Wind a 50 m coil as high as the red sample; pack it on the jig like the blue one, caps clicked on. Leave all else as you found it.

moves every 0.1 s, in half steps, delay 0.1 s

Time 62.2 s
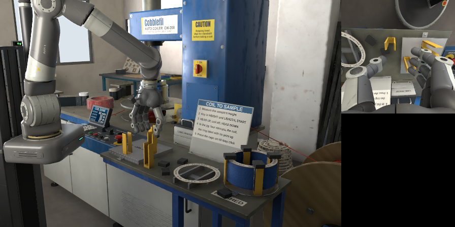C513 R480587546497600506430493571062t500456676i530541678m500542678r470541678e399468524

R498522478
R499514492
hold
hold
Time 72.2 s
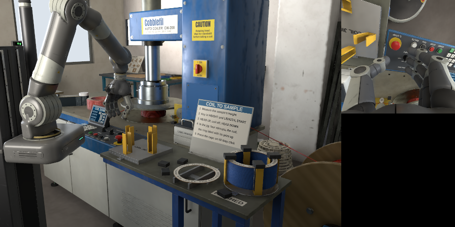C513 R437587620493600505415491553043t500466676i530532678m500533679r470532678e413471533

R445500586502482502500
R443500586500482502500
R443500586500482504500
R445500586502482504500
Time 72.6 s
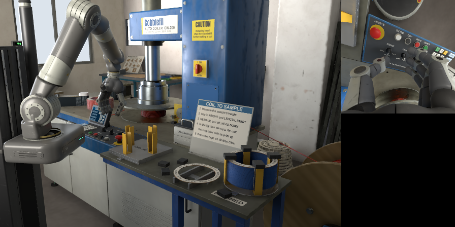C513 R424587639490599504409489540043t500466676i530532678m500533679r470532678e423476545

R445500586502482502500
R443502586502482502500
R448514578502482502500
R462538556502482502500
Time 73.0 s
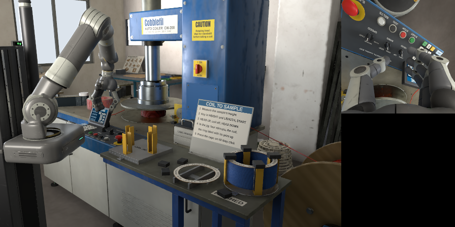C513 R412588659488599503405487527043t500466676i530532678m500533679r470532678e429483562

R477564535502484502500
R492582515502488502500
R498582502502492502500
R500562498502496500500
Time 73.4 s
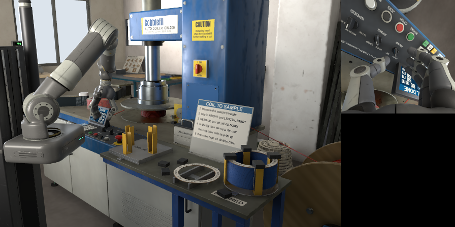C513 R407603665486599501402486517043t500466676i530532678m500533679r470532678e433493575

R502536498
R500516498
hold
hold
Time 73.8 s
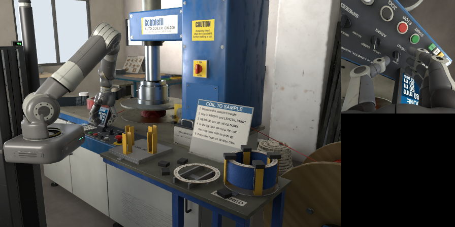C513 R407610665486599502402486515043t500466676i530532678m500533679r470532678e435496578

hold
hold
R500506498t500505500i500496500m500494499r500496500
R500514498
R500522500500498500500t500505500i500496500m500494500r500496500
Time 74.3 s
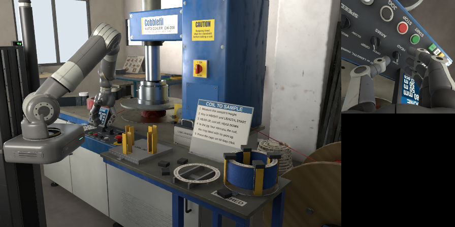C513 R407611665486599502402486515039t500468676i530530678m500530678r470530678e436496578

R502526500t500505500i500496500m500495500r500496500
R502522500t500505500i500496500m500495500r500496500
R500516500t500505500i500496500m500495500r500496500
Rt500505500i500496500m500495500r500496500
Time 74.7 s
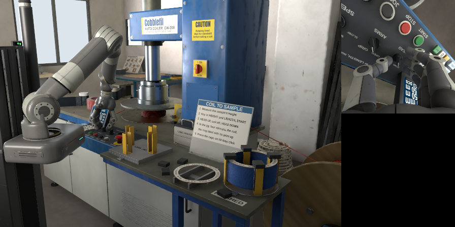C513 R408616665486599502402486515026t500474676i530525678m500523678r470525678e437499580

R500502500t500505500i500496500m500495500r500496500
Rt500505500i500496500m500495500r500496500
R500500498t500505500i500496500m500495500r500496500
Rt500505500i500496500m500495500r500496500
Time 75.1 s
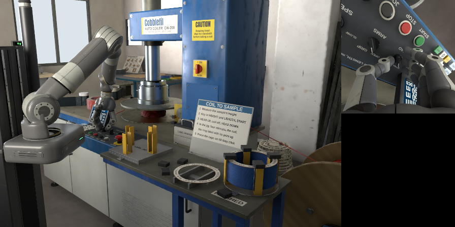C513 R408617665486599502402486515015t500479676i530521678m500518678r470521678e437499581

Rt500505500i500496500m500495500r500496500
Rt500505500i500496500m500495500r500496500
Rt500506500i500496501m500500499r500496501
Rt500506499i500496500m500500499r500496500
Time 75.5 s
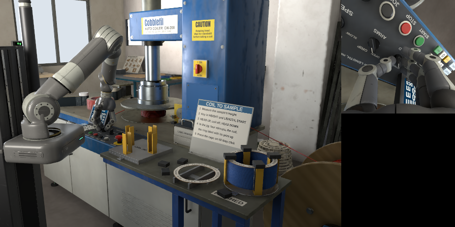C513 R408617665487599502402486515008t500483676i530516678m500514679r470516678e437499580

Rt500507499i500495500r500495500
Rt500501499i500494500r500494500
hold
Rt500503499i500500499r500500499
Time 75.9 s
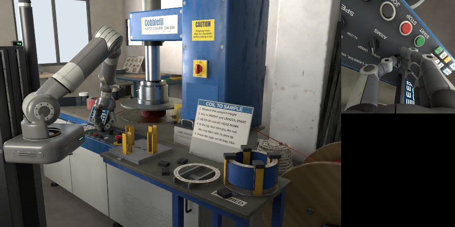C513 R408617665487599502402487515008t500485676i530510678m500516678r470510678e437499580

Rt500509497i500498499m500496499r500498499
Rt500516494i500495497m500492497r500495497
R498500500500502502500t500519491i500493497m500490496r500493497
R496500500500512502500t500517492
R496500500500524500500m500489496
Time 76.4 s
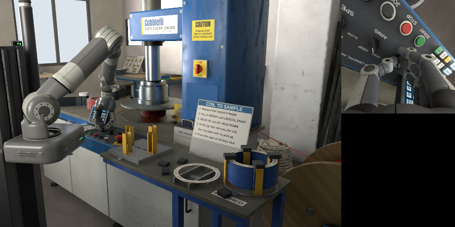C513 R408617665486599502402486515004t500488676i530505676m500516678r470505676e437499580

R494500501500540500500t500515493m500488496
R494500501502554500500e487482491
R494498501502564500500
R496500502500570502500
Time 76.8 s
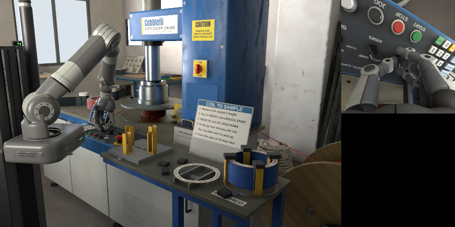C513 R408617664488599506411487543004t500488675i530503675m500516678r470503675e435496579

R496500502500572500500
R496500504502572500500
R496498504502568500500
R498500504502564500500
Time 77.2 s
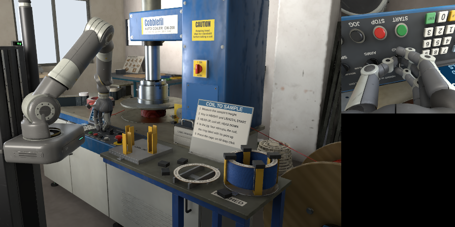C513 R408617664493599511446487583004t500488675i530503675m500516678r470503675e427490578

R499500506500552500500
R501498506500538500500
R501498506502522500500
Rm500488495
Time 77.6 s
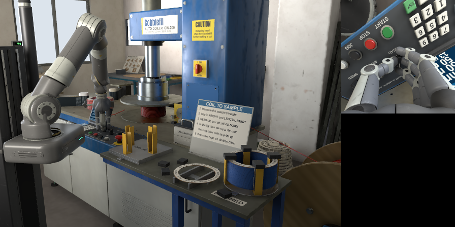C513 R407617664497599513482487598004t500488675i530503675m500516678r470503675e420486580

hold
hold
hold
hold
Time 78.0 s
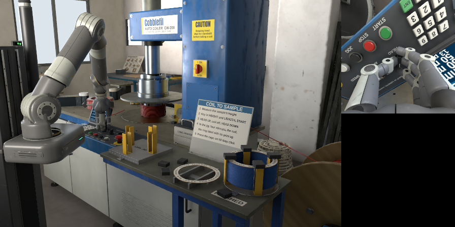C513 R407617664498599513485487598004t500489675i530503675m500516678r470503675e419486579

hold
Rt500512495m500490496
Rt500504498m500496499
Rt500499500i500501500m500501500r500501500
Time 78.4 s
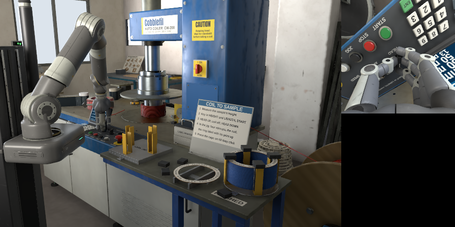C513 R407617664498599513485487598004t500489675i530503675m500516678r470503675e419486579

Rt500498500i500502500m500502500r500502500
Rt500497500i500504500m500504500r500504500
Rt500497500i500505501m500505500r500505501
Rt500488500i500516502m500510500r500516502
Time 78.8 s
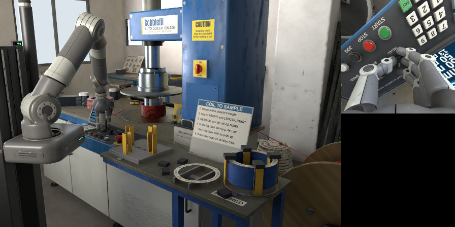C513 R407617665498599514485486598010t500485676i530504675m500518678r470504675e419486579

Rt500480499i500518502m500517499r500518502
Rt500469499i500522502m500523500r500522502
R500500500t500471500i500525502m500526500r500525502
Ri500523501m500518500r500523501
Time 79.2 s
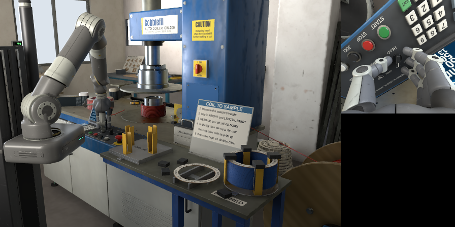C513 R407617665498599514485486598044t500467675i530523677m500535678r470523677e419486580

Ri500520500m500509499r500520500
Ri500512500m500507500r500512500
Rm500507500
Rt500498500m500508500
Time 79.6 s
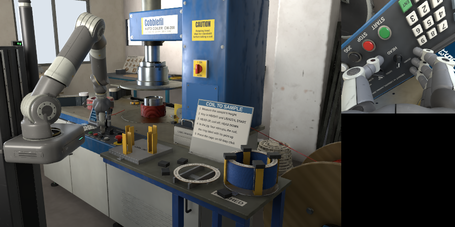C513 R407617665498599514485486598075t500448676i530548678m500547678r470548678e419486579

Rm500508500
Rt500498500m500509500
R502488502m500510500
R502472502
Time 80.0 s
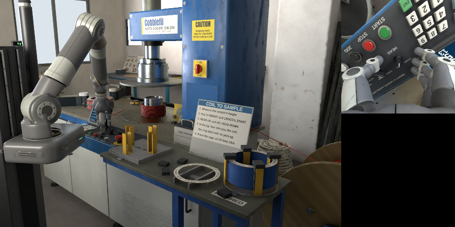C513 R407617664498599514485486598077t500447676i530550678m500548678r470550678e419486579

R502448502t500500501m500509500
R504426502502498498500t500501500m500508500
R516414496503492492500m500497500
R527412493507486487500m500494500
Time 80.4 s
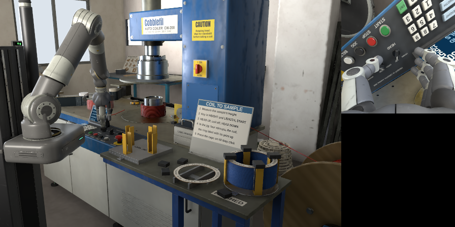C513 R408606665499599515484485598087t500446676i530550678m500557678r470550678e417481574

R533420492508482483500m500494500
R533430490510482483500
R525448493509486487500m500498500
R517466494505492489500
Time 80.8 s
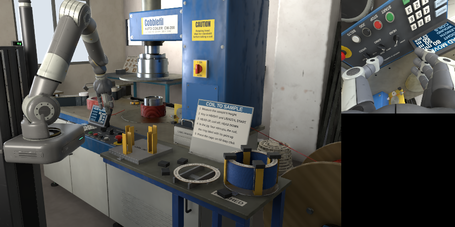C513 R415588663508597522470481594081t500447676i530550678m500552678r470550678e408473562

R510484499501496494500
hold
hold
hold
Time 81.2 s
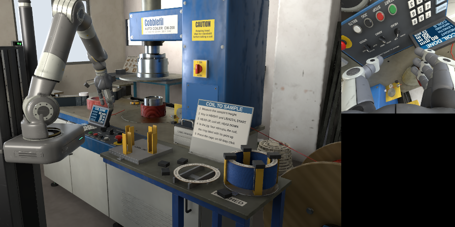C513 R417584663512596525466481592080t500448676i530550678m500551678r470550678e405471558

hold
R500500500500498500500
R500502504502496500500
R499506510504492500500e498502504
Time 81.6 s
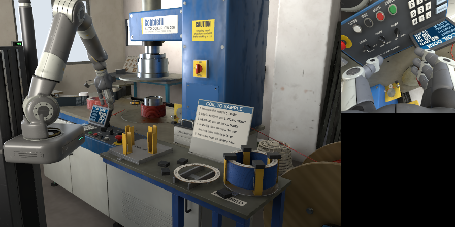C513 R417584663511596525465481592080t500448676i530550678m500551678r470550678e405471558

R499510514506486499500e495502507
R500510518508482497500e493500509
R503512524510480495500e491500511
R505512528512478495500e487500511
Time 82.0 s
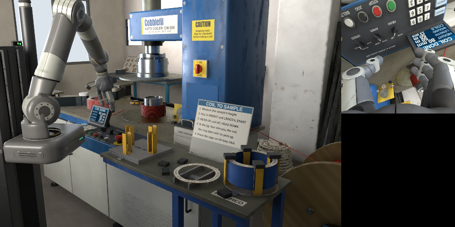C513 R418586667510595531454477586080t500448676i530550678m500551678r470550678e405472560

R509510531515474492500e485500510
R513506533517474488500e485498510
R518502534518474484500e483498510
R522498536520474482500e481498510
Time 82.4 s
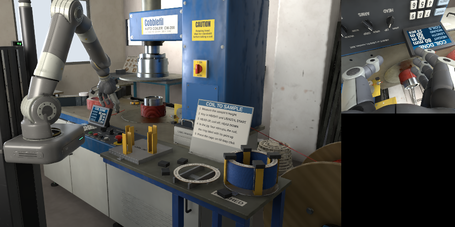C513 R420588674509590543437472572080t500448676i530550678m500551678r470550678e402472563

R528492533522474478500e481498508
R533486531522476476500e481498508
R537480530519480474500e481498506
R539476526519482470500e481498506
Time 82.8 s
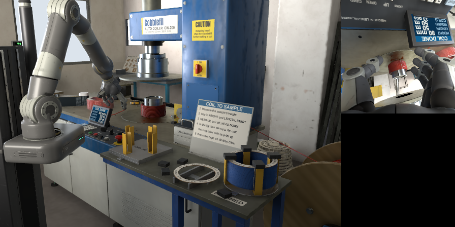C513 R427586683514580558420475554080t500448676i530550678m500551678r470550678e398472565

R541474522519484470500e480498504
R540470516517488470500e480498504
R539470512513490470500e482498504
R533474509509492475500e486498503
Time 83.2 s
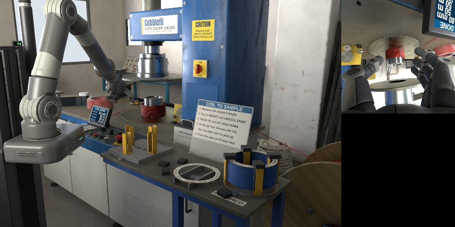C513 R436579688524568570410488542080t500448676i530550678m500551678r470550678e394471566

R527478507508496481500
R521482504506496485500
R514488503505498489500
R510494499503500494500
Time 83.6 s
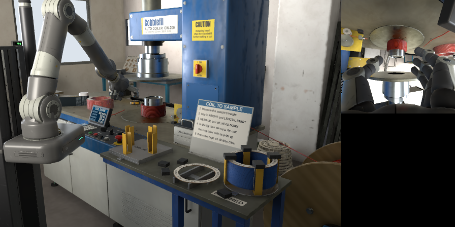C513 R441575689529560574407499538080t500448676i530550678m500551678r470550678e392471566

R500498500
hold
hold
hold
Ri500513499m500513499r500513499
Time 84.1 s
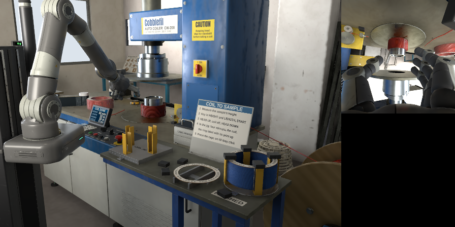C513 R442574689531559575407500538080t500448676i530550678m500551678r470550678e392471566

Ri500512500m500511500r500512500
Ri500513499m500513499r500513499
Ri500513498m500513498r500513498
Ri500514498m500513498r500514498
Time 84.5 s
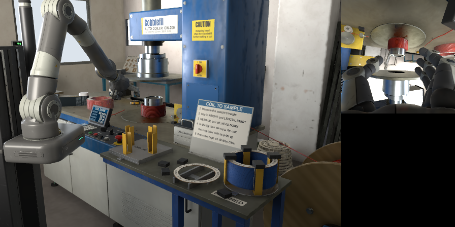C513 R442574689531559575407500538093t500448676i530563678m500564677r470563678e392471566

Ri500513498m500513498r500513498
Ri500513497m500513497r500513497
Ri500513496m500513496r500513496
Ri500513496m500513496r500513496
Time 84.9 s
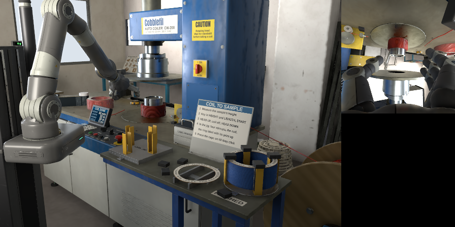C513 R442574689530559575407500538108t500448675i530580675m500580674r470580675e392471566

Ri500511497m500510497r500511497
Ri500508498m500508498r500508498
Ri500507498m500506498r500507498
R502502502i500506498m500505499r500506498
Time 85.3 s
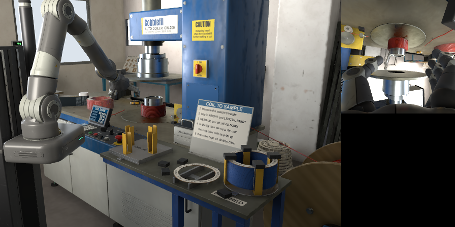C513 R442574689530559575407500538121t500448675i530593671m500593671r470593671e392471566

R507508511502500500500i500505498m500504499r500505498
R516518522506500497500i500505499m500504500r500505499
R532536541508500495500m500504499
R544550558512500495500i500503499m500504499r500504499
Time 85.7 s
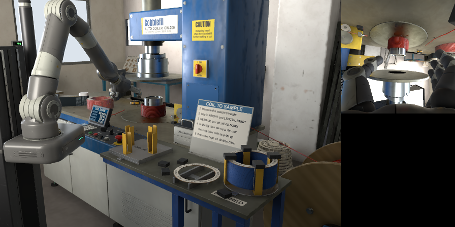C513 R444577693531556576407500538128t500447675i530600669m500598670r470600669e393472570

R549556567512498497500i500504499m500505499r500504499
R551556569512496497500i500504499m500504499r500504499
R555554567510494497500i500504499m500504499r500504499
R555554567506494497500i500504498m500505498r500504498
